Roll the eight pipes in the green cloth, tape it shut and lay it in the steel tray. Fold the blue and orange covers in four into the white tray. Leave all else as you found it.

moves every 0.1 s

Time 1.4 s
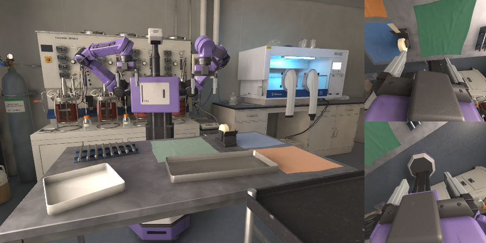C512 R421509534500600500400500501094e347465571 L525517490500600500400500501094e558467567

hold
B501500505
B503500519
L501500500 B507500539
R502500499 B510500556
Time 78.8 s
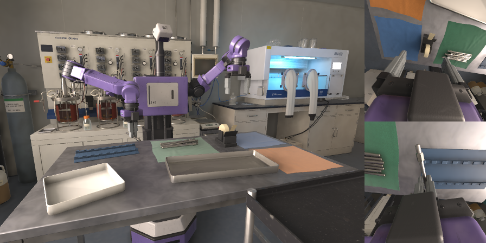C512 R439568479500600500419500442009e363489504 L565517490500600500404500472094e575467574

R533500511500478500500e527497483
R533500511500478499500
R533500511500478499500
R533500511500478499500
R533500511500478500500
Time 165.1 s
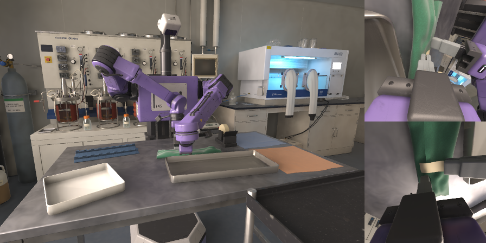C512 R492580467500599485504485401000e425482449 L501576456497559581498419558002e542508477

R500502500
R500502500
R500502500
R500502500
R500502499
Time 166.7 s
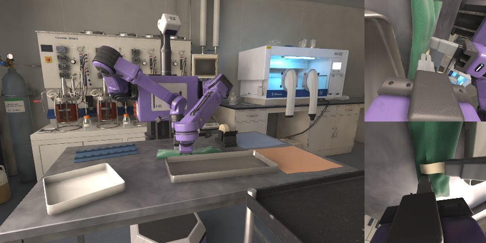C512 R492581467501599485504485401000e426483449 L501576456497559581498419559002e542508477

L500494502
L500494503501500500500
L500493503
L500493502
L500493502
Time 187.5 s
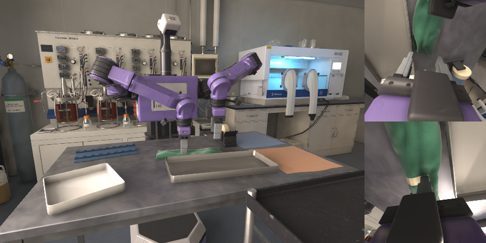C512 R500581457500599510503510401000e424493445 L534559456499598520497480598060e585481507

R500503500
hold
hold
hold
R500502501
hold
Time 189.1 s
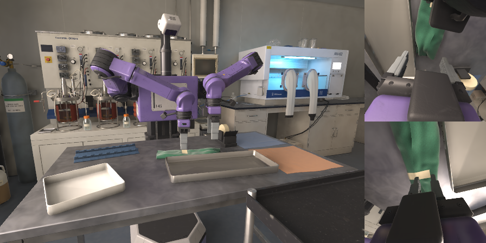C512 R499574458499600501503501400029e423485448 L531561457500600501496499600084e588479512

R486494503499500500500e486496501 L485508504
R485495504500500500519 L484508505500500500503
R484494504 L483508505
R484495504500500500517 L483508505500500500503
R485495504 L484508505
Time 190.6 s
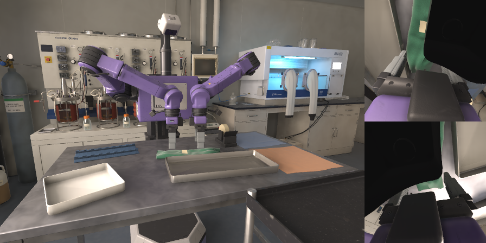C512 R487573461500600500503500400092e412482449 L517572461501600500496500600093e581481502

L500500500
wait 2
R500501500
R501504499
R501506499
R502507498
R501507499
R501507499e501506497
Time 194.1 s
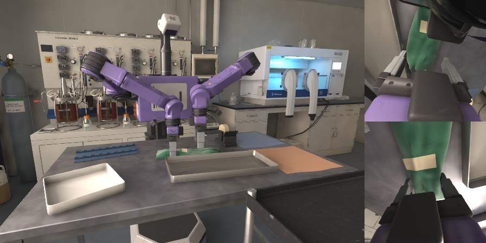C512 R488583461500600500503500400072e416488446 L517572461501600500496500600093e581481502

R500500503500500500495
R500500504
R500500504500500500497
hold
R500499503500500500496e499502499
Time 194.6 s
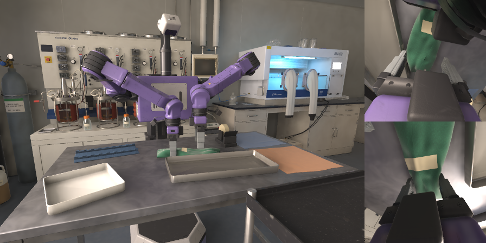C512 R488583463500600500503500400065e416487446 L517572461501600500496500600093e581481502

R500499503500499500500
R500499504500499500497
R500500504500498500500
R500500504500498500496
R500500504500497500500
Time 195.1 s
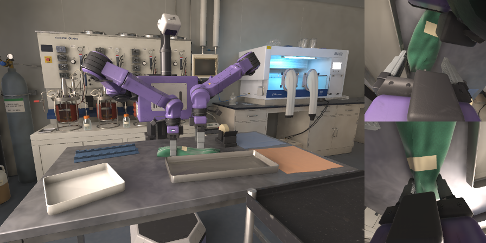C512 R488583464500600500505500400055e417488446 L517572461501600500496500600093e581481502

R499500504500497500497
R499500504
R499500504500498500495
R500500504500498500500
R500500504500497500490
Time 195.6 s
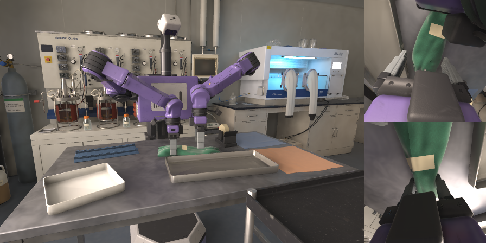C512 R488583465500600500508500400050e417487446 L517572461501600500496500600093e581481502

hold
hold
R500501500
R500502500500500500503
hold
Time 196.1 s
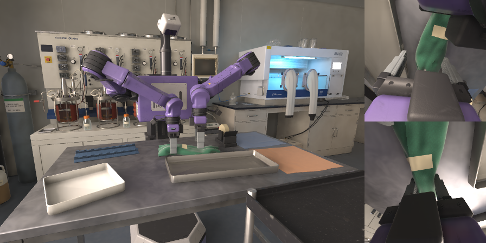C512 R488582466501600500510500400046e416487447 L517572461501600500496500600093e581481502

hold
hold
hold
hold
hold
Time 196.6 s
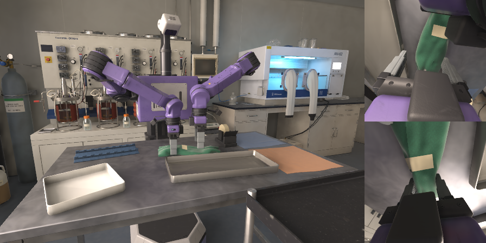C512 R488583466500600500510500401051e417487446 L517572461501600500496500600093e581481502

L500500501
L500501503
L500501505
L500502506500499501500
L500502507
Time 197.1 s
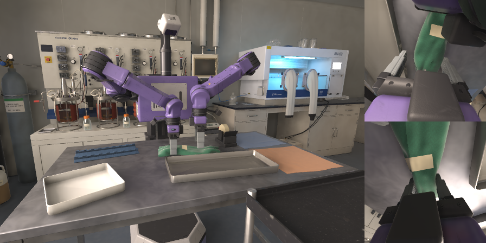C512 R488583466500600500510500401051e417487446 L517572462500600500496500600093e581480503

L499502507
L499502507500499500500
L499502507
L500503507500499500500
L500503506500499500500
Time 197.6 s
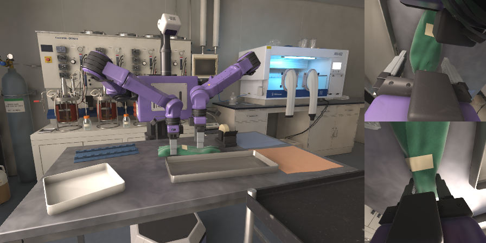C512 R488583466500600500510500401051e417487446 L517574466500600500495500600093e582480504

L500504504
L499505503
L499507502
L500507501
L500507500
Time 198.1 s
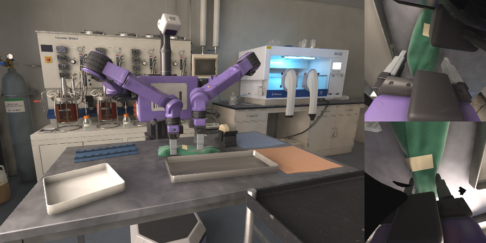C512 R488583466500600500510500401051e417487446 L517576467500600500494500600093e581481503

L500507500
L500507500
L500507500
L500507500
L500507500e501506497
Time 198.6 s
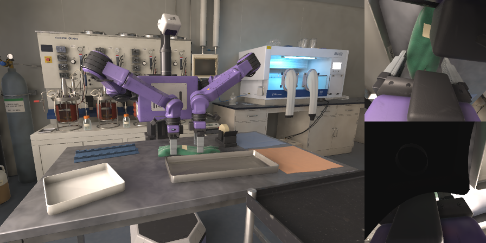C512 R488583466500600500510500401051e417487446 L517579467500600500494500600093e581482502

L500507500
L500506500
L500506500
L500506500
L500506500
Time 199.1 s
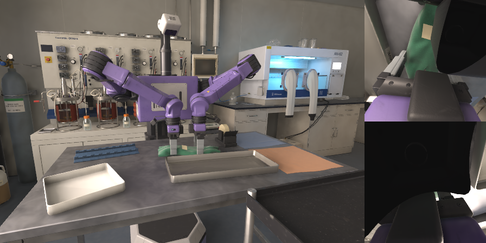C512 R488583466500600500510500401051e417487446 L517582467500600500494500600093e581484501

L500506500
hold
hold
L500499500500500500500
hold
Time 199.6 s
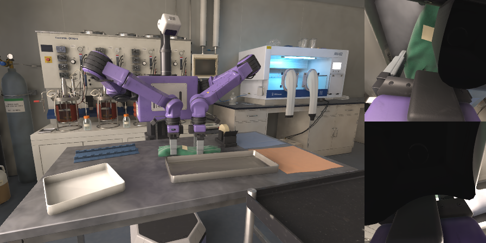C512 R488583466500600500510500401051e417487446 L517582466500600500494500600094e581484500

hold
hold
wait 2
R500500500500500500497 L501500501500500500494
R500500500500500500496
R500500500500500500490
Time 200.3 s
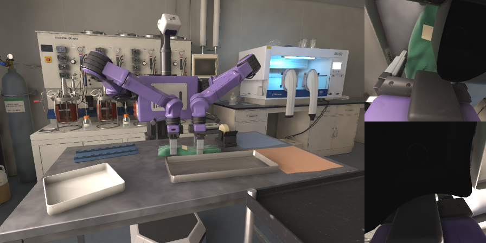C512 R488583466501600500510500400049e417487446 L517582467500600499494501600090e581484500

L500502501500500500490
R500502499499500500504 L500501500500500500497
hold
hold
hold
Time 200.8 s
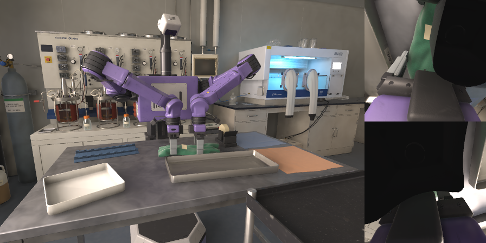C512 R488583466501600500510500400049e417487446 L517582467500600499494501600085e581484500

R500500501500500500497 L500500500500500500494
hold
hold
hold
L500500500500500500494
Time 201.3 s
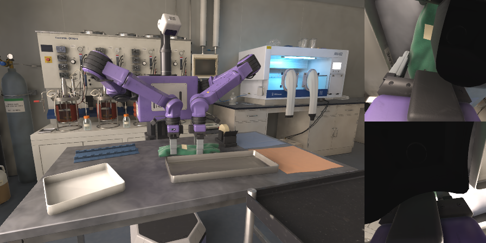C512 R488583466501600500510500400046e417487446 L517582467500600499494501600079e581484500

hold
L500500500500500500496
hold
L500500500500500500494
hold
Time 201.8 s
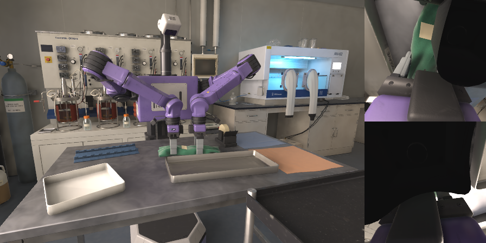C512 R488583466501600500510500400047e417487446 L517582467500600499494501600067e581484500

hold
R500501499500500500497 L500501500500500500494
R500501499500500500508 L500501500500500500494
hold
hold
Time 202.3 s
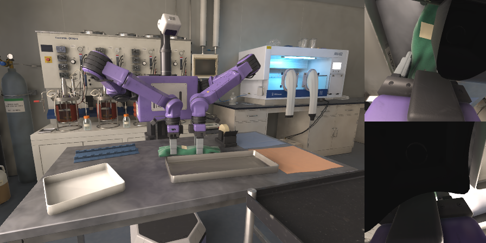C512 R488583466501600500510500400046e417487446 L517582467500600499494501600065e581483500

R500500500500500500508 L500502500501500501494
hold
R500500500500500500507
L500504501500500500494
R500501499 L500504501499500500494
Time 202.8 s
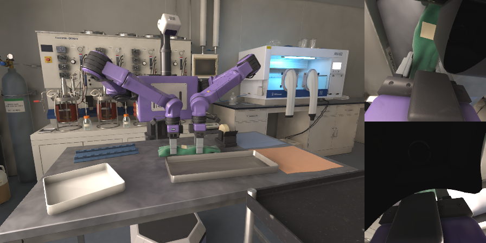C512 R488583466501600500510500400045e417487446 L517581466500600500494500600060e581483501

R500501499500500501509 L500504501499500500494
hold
L500505501500500500494
hold
hold
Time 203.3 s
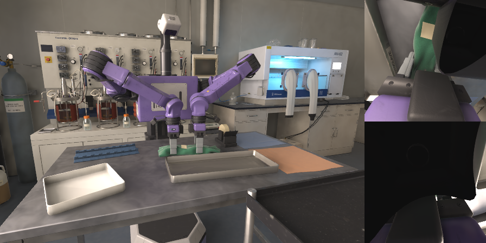C512 R488583466500600500510500400045e417487446 L517581466500600499493501600055e580483500

R501501499499500500507 L500505501500500501494
L500505501500500501494
hold
hold
L500505501500501500494
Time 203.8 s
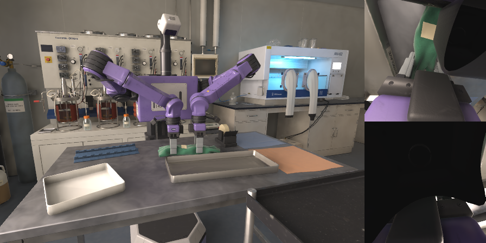C512 R488583467500600500510500400045e417487447 L517581466500600499493501600053e581483501

hold
hold
hold
L500505501501500501500
hold
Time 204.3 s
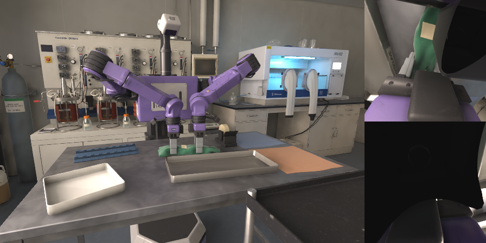C512 R488583467500600500510500400045e417487447 L517581466500600499494501600052e580483501

hold
hold
hold
hold
hold
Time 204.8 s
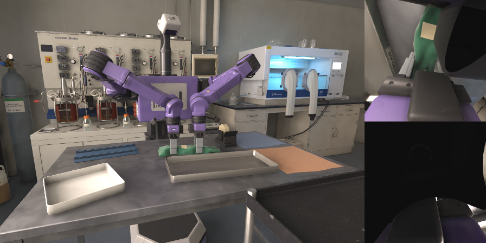C512 R488583467500600500510500400045e417487447 L517581466500600500493500600052e580483500

hold
hold
R500501499 L501505501500500500504
hold
hold
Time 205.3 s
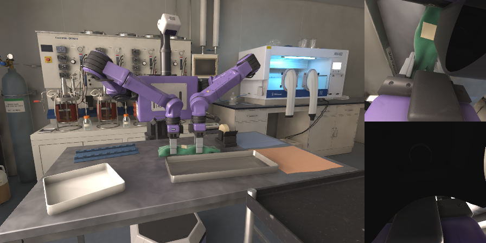C512 R488583467500600500510500400044e417487447 L517581466500600500493500600051e580483500

L500505501500500501504
R501501499500500500500
hold
L500505501500501500500
R500500499 L500504501
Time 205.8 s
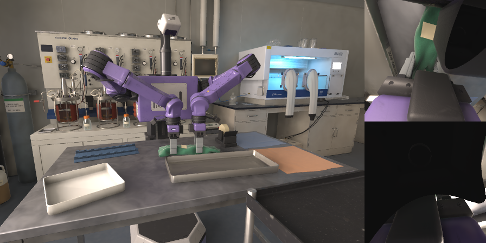C512 R488583467500600500510500400044e417487447 L517581467500600500493500600050e581483501

R500499499500500500506 L500503501
R500497499 L501501501
R501496499500500500504 L501500501
R501495499 L500499501501500500504
R500495500500500500510 L500498501501500500504
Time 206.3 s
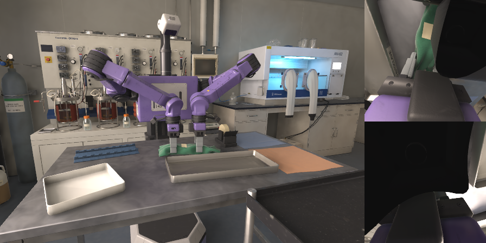C512 R488582466500600500510500400038e417486447 L517581467500600500494500600045e581483501

R500495500 L500497500
hold
R500498500500500500494
L500499500
R500500500500500500494
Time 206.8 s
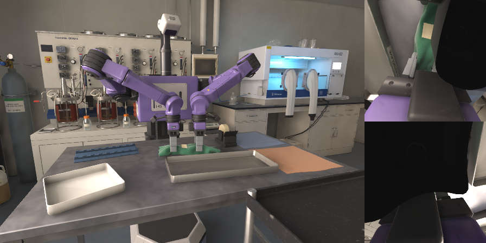C512 R488580466500600500510500400042e416485447 L517580467500600500494500600041e581482501

R500500500 L500500500
hold
hold
R500500500500500500497 L500500500500500500493
hold
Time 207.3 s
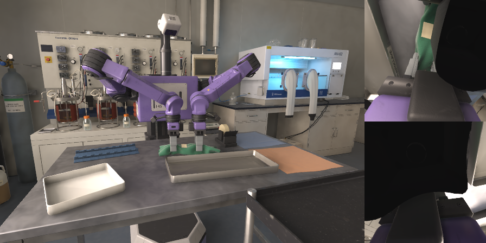C512 R488580466500600500510500400035e416485447 L517580467500600500494500600035e581482501

hold
hold
R500500500500500500494 L500500500500500500495
hold
R500501500500500500495 L500500500500500500493
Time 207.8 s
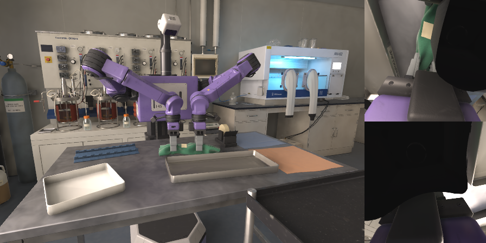C512 R488580466500600500510500400025e416485447 L517580467500600500494500600028e581482501

hold
hold
R500501500500500500494 L500501500500500500493
hold
hold
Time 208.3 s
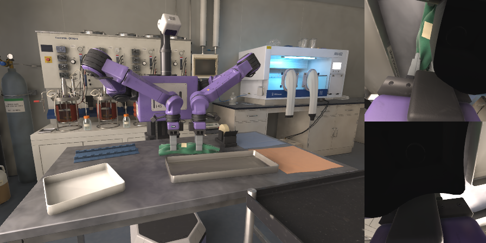C512 R488580466500600500509500400020e416485447 L517580467500600500494500600027e581482501

R500502500500500500493
hold
hold
hold
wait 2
R500500500 L500500500500500500500
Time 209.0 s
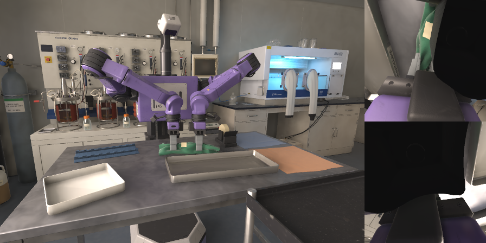C512 R488579466501600500509500400015e416485447 L517580467500600500494500600027e581482501

hold
hold
hold
hold
R500500500500500500494 L500500499
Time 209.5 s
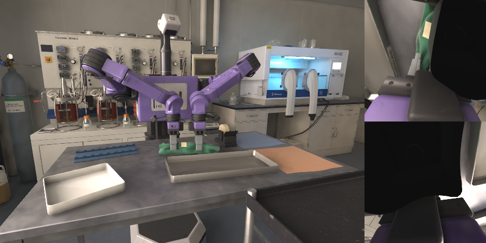C512 R488579466500600500509500400015e416485448 L517579467500600500495500600026e581482502

R500498500 L500498499
R500496500 L500496499
R500494500 L500494500500500500492
R500493500 L500494500
R500493500500499500495 L500493499
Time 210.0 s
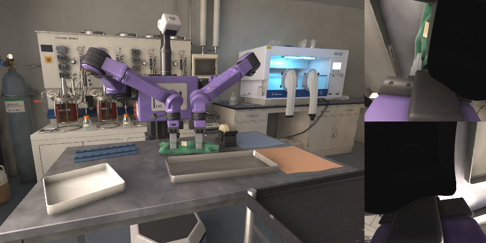C512 R488577466500600500509500400012e416484448 L517577467500600500495500600019e581481502

R500492501 L500492499500500500493
R500491501 L500491499
R500489501 L500489499499500500494
R500488501 L500487499
R500487502 L500486499
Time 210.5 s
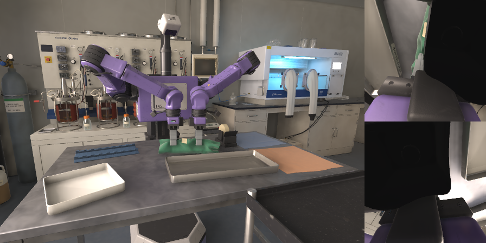C512 R488573466500600499508499400012e414481449 L517573467500600500495500600013e581479504

R500486502 L500486499500499500500
R500486502e494497502 L500486499500499500495
R500486501 L500485498
R499486502 L500484499
R500485502 L500485499
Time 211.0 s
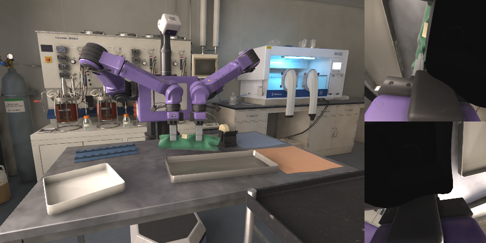C512 R488567466501600499508499400012e412479451 L517568467500600500495500600013e581477506

R500487502 L500487499
R500490502 L500490499
L500493498
hold
R500499501
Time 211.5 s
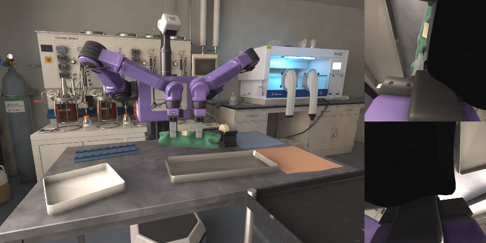C512 R488564466500600499508499400013e412477452 L517565467500600500495500600013e582475508

hold
hold
R501497500 L501496498e503502501
R502494498 L502493496
R504490495 L504489493
